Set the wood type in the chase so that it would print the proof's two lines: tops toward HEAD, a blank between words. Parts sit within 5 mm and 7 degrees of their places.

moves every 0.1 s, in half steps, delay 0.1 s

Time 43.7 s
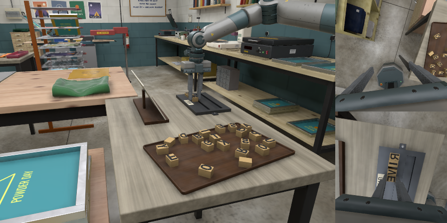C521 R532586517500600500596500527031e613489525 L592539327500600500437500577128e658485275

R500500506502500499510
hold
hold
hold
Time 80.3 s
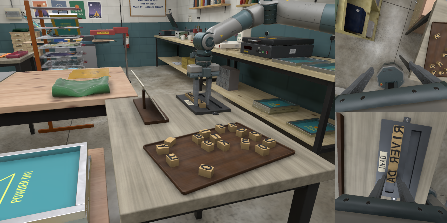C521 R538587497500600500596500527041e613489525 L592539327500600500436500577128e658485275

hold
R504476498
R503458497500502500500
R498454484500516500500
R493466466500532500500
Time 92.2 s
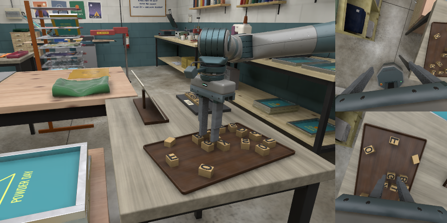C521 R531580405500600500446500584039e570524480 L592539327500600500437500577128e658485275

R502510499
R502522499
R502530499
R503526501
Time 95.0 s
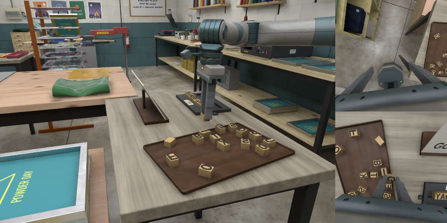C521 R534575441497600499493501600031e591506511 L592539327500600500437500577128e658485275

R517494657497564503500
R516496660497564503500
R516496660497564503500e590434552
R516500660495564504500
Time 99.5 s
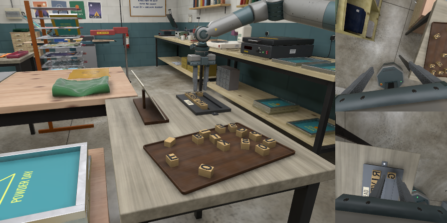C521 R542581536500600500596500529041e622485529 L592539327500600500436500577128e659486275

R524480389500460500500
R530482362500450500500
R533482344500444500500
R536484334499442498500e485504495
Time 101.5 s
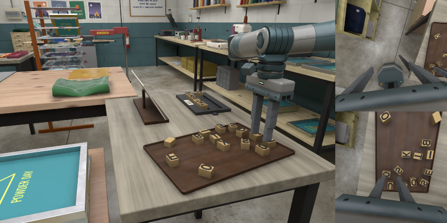C521 R569580401500600500460500592041e573525485 L592539327500600500436500577128e658485275

hold
hold
hold
R504510498
R504524498
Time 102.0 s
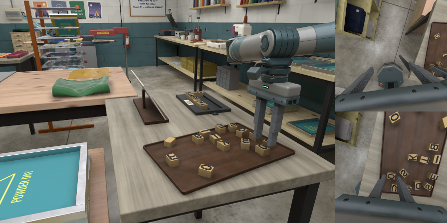C521 R569580399500600500458500591041e572526482 L592539327500600500437500577128e658485275

R502530499
R503526501
R503518501
R503510501
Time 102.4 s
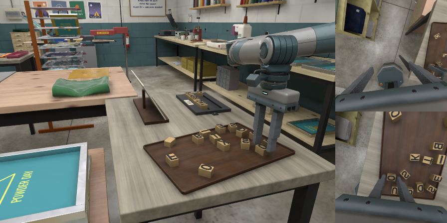C521 R569586399500600500458500591041e573528483 L592539327500600500436500577128e658485275

hold
R502500499
hold
R504498498500500500460
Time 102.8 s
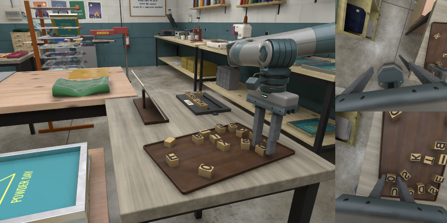C521 R569587399500600500458500591041e573528483 L592539327500600500436500577128e658485275

hold
hold
hold
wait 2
R503484501
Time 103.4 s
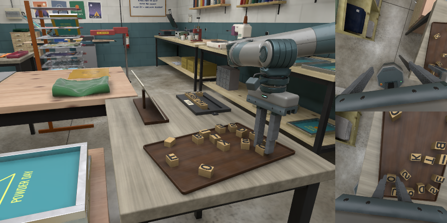C521 R569587399500600500458500591031e573528483 L592539327500600500436500577128e658485275

R503470501
R502454499
R502450504
R498456520500508500500
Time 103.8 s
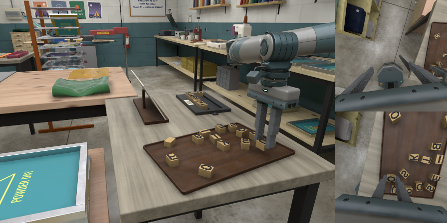C521 R569580399500600500458500591031e572526482 L592539327500600500436500577128e658485275

R495470545500518500500
R487480579499530503500
R483484606499538503500
R479484632499548503500
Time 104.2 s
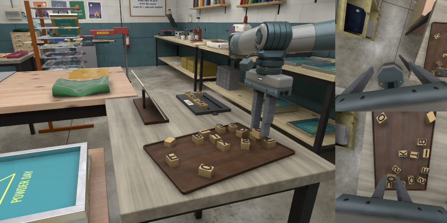C521 R567576411499600500473500596031e578519495 L592539327500600500437500577128e658485275

R475484649497554503500
R472488658498558505500
R473490660498560505500
R472492658498560505500e614402578
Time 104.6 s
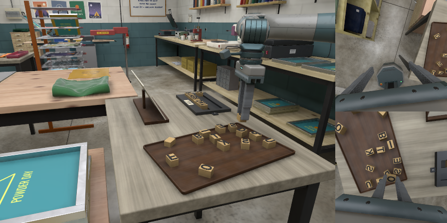C521 R562575438497600499507502600031e598499516 L592539327500600500436500577128e658485275

R472492658497560503500
R471496661497560503500
R471498661497560503500
R471500661497560503500
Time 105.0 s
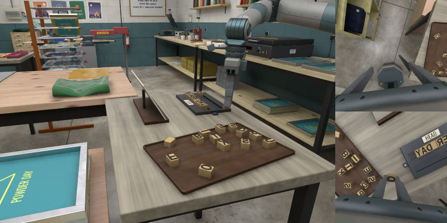C521 R556574467494600498543504590031e618484527 L592539327500600500436500577128e658485275

R473502660495560504500e570468523
R473504660495560504500e557478518
R473506660495560504500e545494516
R471506661495560504500
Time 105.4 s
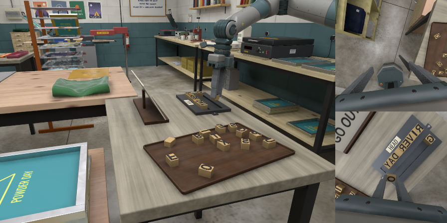C521 R551575492492600497570508571031e627480530 L592539327500600500436500577128e658486275

R472510658497558503500
R474512647497554503500
R479514632496548502500
R483512602496538502500
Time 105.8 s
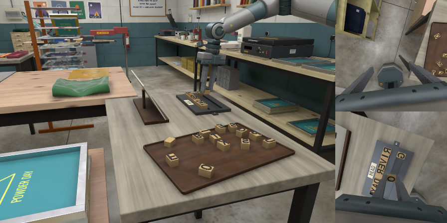C521 R545578522489599496592511539031e632480532 L592539327500600500436500577128e658485275

R488512570499526503500
R495508535501514502500
R499502513
hold
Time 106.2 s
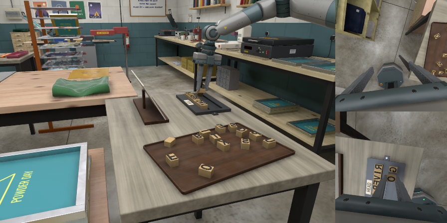C521 R543580532488599497595512527031e631482532 L592539327500600500437500577128e658485275

hold
hold
R502508499
R502518499
R502524499
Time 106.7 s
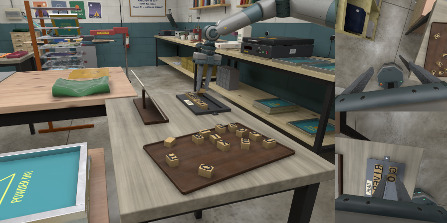C521 R543581532488599497595512527031e630482532 L592539327500600500437500577128e658485275

R503520501
R505512502
R510506503
R507502501501500493500
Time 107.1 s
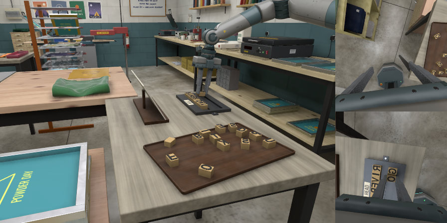C521 R543585532488599497595512527031e630483532 L592539327500600500437500577128e658485275

R504502500504500483500
R503506501505500481500
R500508504504500483500
R500506504
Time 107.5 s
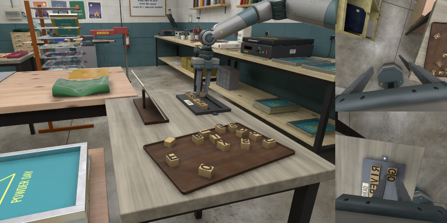C521 R543586532497600499596503528031e624485530 L592539327500600500436500577128e658485275

R500502506503500497510
R503500501502500499500
hold
R502498499
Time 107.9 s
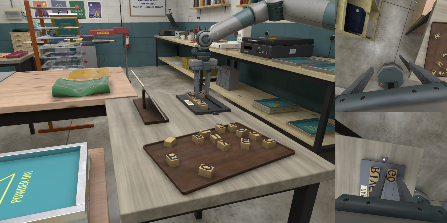C521 R543587533500600500596500527041e622485529 L592539327500600500437500577128e658485275

hold
hold
R502476499e505504502
R503458497
R499454477500496500500
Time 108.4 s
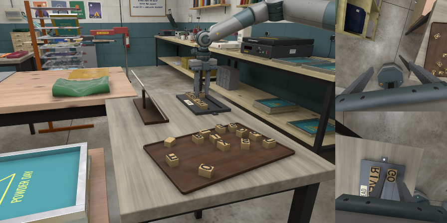C521 R543585533500600500596500527041e623485529 L592539327500600500436500577128e659486275

R493464451500492500500
R487476415500486500500
R480480387500482500500
R473482360500476500500
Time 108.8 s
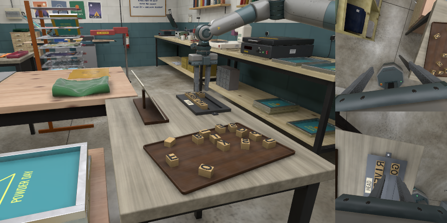C521 R541579523500600500594500533041e621484528 L592539327500600500436500577128e658486275

R468482342500472500500
R462484334498470501500e430544472
R459486331498470501500e421558465
R455490333498470501500e411574457
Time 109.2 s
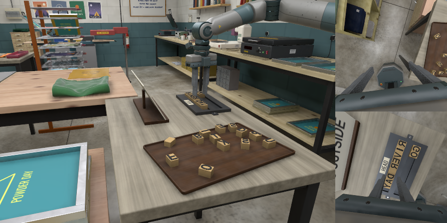C521 R536577499500600501589500546041e614487525 L592539327500600500436500577128e658486275

R453492333498470501500
R449494333500472500500
R447498334500472500500
R443502335500472500500
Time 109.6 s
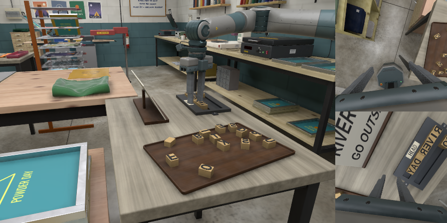C521 R526575465500600500577500563041e593505512 L592539327500600500437500577128e658485275

R440504339498470501500
R437506340498470501500
R435508343501470502500
R437510353501472502500
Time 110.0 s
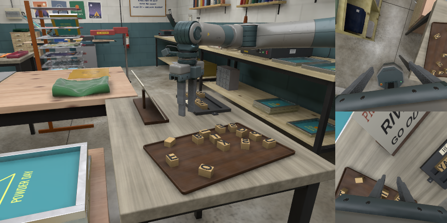C521 R514577436501600500564500576041e575519490 L592539327500600500437500577128e658485275

R442512368501476502500
R455514402501482502500
R470514432501488502500
R484508466499492503500
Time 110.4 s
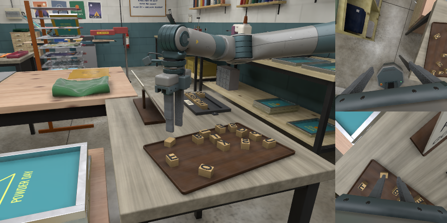C521 R505579414501600501553499585041e566525470 L592539327500600500436500577128e658485275

hold
hold
hold
hold
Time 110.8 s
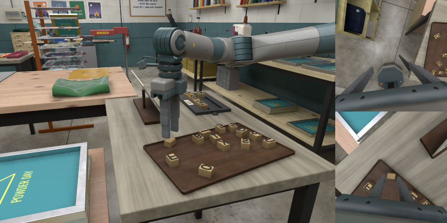C521 R503580411500600500551500586041e566525468 L592539327500600500437500577128e658485275

R502512499
R503524501
R504530500
R504526500
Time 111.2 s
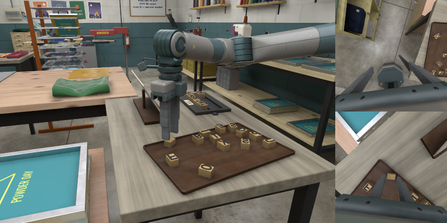C521 R503583411500600500551500586041e566527468 L592539327500600500436500577128e658485275

R504518500
R502510499
R502502499
hold
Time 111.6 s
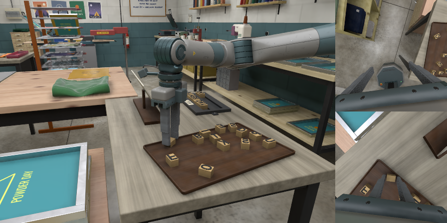C521 R503587411500600500551500586041e566528468 L592539327500600500436500577128e658485275

hold
R503496501500500500460
hold
hold
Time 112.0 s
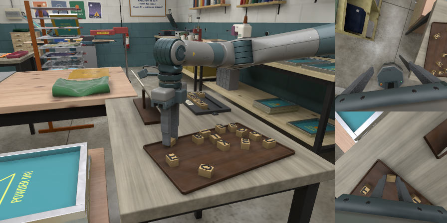C521 R503587411500600500551500586031e566528468 L592539327500600500436500577128e658485275

R504498498
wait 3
R502484499
R502470499
R502452499
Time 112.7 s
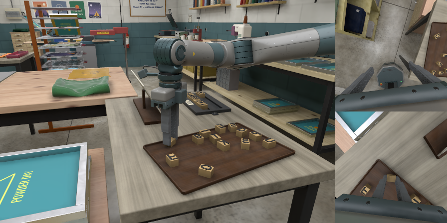C521 R503586411500600500551500586031e566527468 L592539327500600500436500577128e658485275

R506446504501502502500
R515454520501504502500
R524468542501508502500
R537478574498514501500
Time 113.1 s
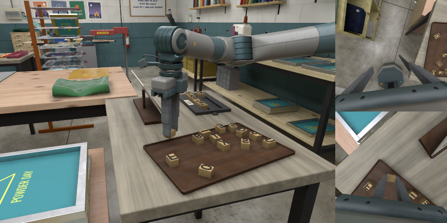C521 R504578413499600500552500585031e567524472 L592539327500600500437500577128e658485275

R545482600498520501500
R556484626497524503500
R565486642497528503500
R568488649497530503500
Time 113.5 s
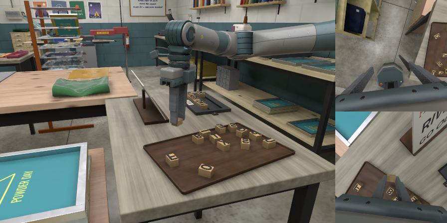C521 R512575432497600499562502578031e577518493 L592539327500600500437500577128e658485275

R567488652499530503500
R565492653499530503500
R563494654497528503500e607404597
R561498654497528503500e606406580
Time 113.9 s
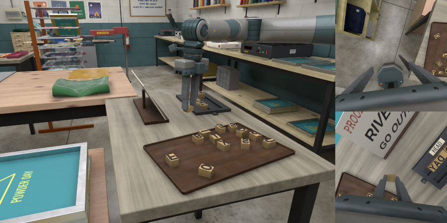C521 R523574459495600499576505565031e596501515 L592539327500600500436500577128e659485275

R559500655495530504500e605414565
R557502656497530503500e599424552
R556504657497530503500
R554506657497528503500
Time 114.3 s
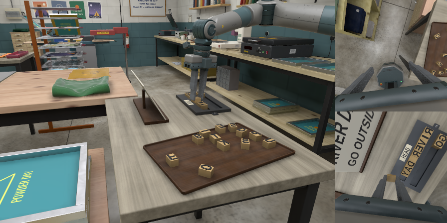C521 R533575487492600498586508550031e615486526 L592539327500600500436500577128e659485275

R553510656497528503500
R547512647497528503500
R543514631497524503500
R533514601499518503500
